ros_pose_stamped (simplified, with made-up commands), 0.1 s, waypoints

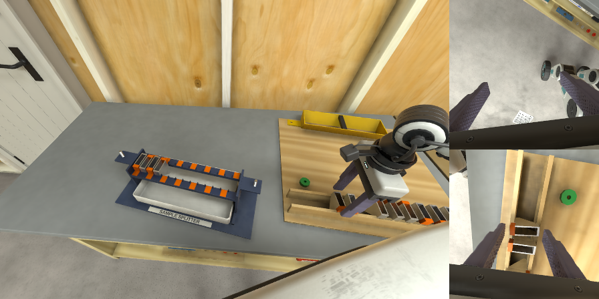R 264 -398 82, 0 0 -100, 90 -44 0, 68. L 180 449 235, 0 0 -100, 29 -96 0, 128. Base. Head -17 48. Camera 145 -23 540, 63 -20 -75, -30 -96 0
right_pose: {position: {x: 0.2640, y: -0.3980, z: 0.0817}, orientation: {x: -0.849, y: -0.529, z: 0.000, w: 0.001}}
right_gripper: {position: 0.0677}
left_pose: {position: {x: 0.1801, y: 0.4495, z: 0.2353}, orientation: {x: 0.989, y: 0.147, z: -0.001, w: 0.000}}
left_gripper: {position: 0.1280}
base: {forward: 0.0000, left: 0.0000, turn_left: 0.000}
head: {pan: -0.301, tilt: 0.846}

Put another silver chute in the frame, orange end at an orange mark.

right_pose: {position: {x: 0.2640, y: -0.3980, z: 0.0771}, orientation: {x: -0.849, y: -0.528, z: 0.000, w: -0.001}}
left_pose: {position: {x: 0.1800, y: 0.4498, z: 0.2349}, orientation: {x: 0.990, y: 0.139, z: 0.000, w: 0.000}}
base: {forward: 0.0000, left: 0.0000, turn_left: 0.001}
head: {pan: -0.299, tilt: 0.846}
